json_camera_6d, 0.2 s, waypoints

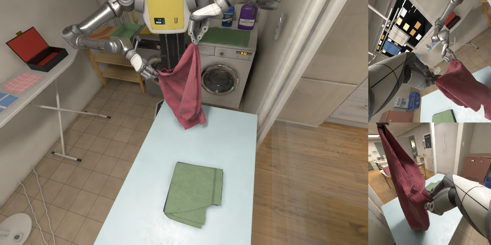R -159 -271 997, 71 40 58, 17 70 -69, 0, tips 17 42 135, 25 54 136, 4 52 136, -12 51 131. L 52 -344 747, -15 75 64, 99 16 5, 0, tips 18 -49 134, 27 -57 137, 5 -48 132, -11 -51 131. Base. Camera 986, -4 -61 -80
{"right": {"position": [-0.159, -0.271, 0.997], "rotation": [0.683, -0.587, -0.434, 0.166, 0.703, -0.691], "gripper": 0.000, "thumb": [0.017, 0.042, 0.135], "index": [0.025, 0.054, 0.136], "middle": [0.004, 0.052, 0.136], "ring": [-0.012, 0.051, 0.131]}, "left": {"position": [0.052, -0.344, 0.747], "rotation": [0.066, -0.643, 0.763, 0.986, 0.157, 0.048], "gripper": 0.000, "thumb": [0.018, -0.049, 0.134], "index": [0.027, -0.057, 0.137], "middle": [0.005, -0.048, 0.132], "ring": [-0.011, -0.051, 0.131]}, "base": [0.000, 0.000, 0.000]}

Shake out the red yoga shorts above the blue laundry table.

{"right": {"position": [-0.162, -0.276, 0.978], "rotation": [0.744, -0.547, -0.384, 0.141, 0.690, -0.710], "gripper": 0.000, "thumb": [0.022, 0.078, 0.116], "index": [0.020, 0.033, 0.126], "middle": [0.006, 0.040, 0.129], "ring": [-0.012, 0.052, 0.131]}, "left": {"position": [0.071, -0.334, 0.746], "rotation": [-0.046, -0.650, 0.759, 0.990, 0.073, 0.122], "gripper": 0.000, "thumb": [0.022, -0.081, 0.116], "index": [0.019, -0.031, 0.125], "middle": [0.005, -0.045, 0.130], "ring": [-0.011, -0.052, 0.131]}, "base": [0.000, 0.000, 0.000]}
